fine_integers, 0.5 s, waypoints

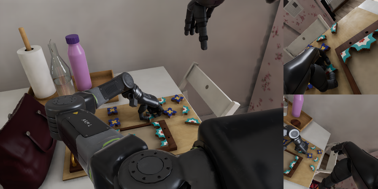R 437 22 409, 0 0 -100, 100 0 0, 96, tips 15 -12 123, 21 106 124, 4 106 125, -13 107 122, -28 104 102. L 575 136 12, 0 0 -100, -11 99 0, 14, tips 18 -26 107, 17 -67 108, 7 -43 74, -10 -40 66, -22 -39 60. Base. Camera -105 247 621, 82 -9 -57, -15 -99 -6
43664,2197,40886,22207,22204,-46,9600,1494,-1205,12306,2111,10564,12424,395,10632,12533,-1254,10668,12163,-2814,10435,10223,57457,13614,1202,1738,-31357,6,1381,1754,-2627,10674,1747,-6702,10782,657,-4314,7392,-1015,-4040,6608,-2170,-3878,5981,0,0,0

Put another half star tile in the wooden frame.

43664,2194,40885,22204,22199,-44,9600,1492,-1200,12307,2113,10562,12425,393,10631,12533,-1256,10666,12164,-2816,10434,10224,57469,13627,1206,1740,-31352,6,562,1746,-3197,10413,1864,-5878,10543,658,-4312,7090,-1015,-4040,6308,-2070,-3978,5781,-1,0,0
